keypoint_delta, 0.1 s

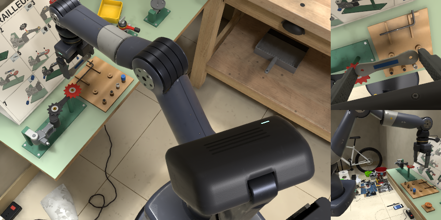R -209 998 715, 1 100 0, 56 0 83, 103. Base. Camera 1147, 5 87 49, 100 -6 0

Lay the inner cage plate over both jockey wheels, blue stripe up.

R478488459503499503496500493 B500500500
